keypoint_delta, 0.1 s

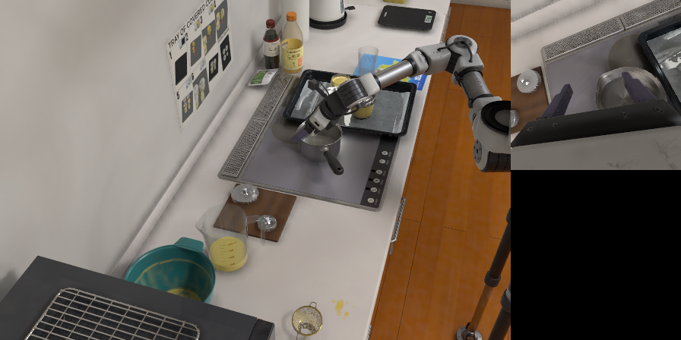R 83 1077 1353, -57 76 31, 48 -1 88, 91. Base. Camera 1196, -4 67 74, 100 6 0

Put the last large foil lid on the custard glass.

R464507470506500475478499487 B500500500
